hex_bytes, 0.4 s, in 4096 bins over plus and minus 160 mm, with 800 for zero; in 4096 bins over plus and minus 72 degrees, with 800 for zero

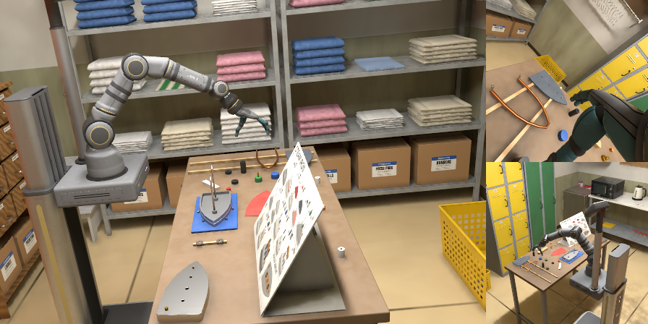R -18 577 1774, 1 100 0, 100 -1 1, 81, tips 13 -21 98, 18 99 98, 3 100 100. Base. Camera 728, -3 36 93, 100 9 0

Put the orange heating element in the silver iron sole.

A579E198D800800800000800800800800800800800800800800800800
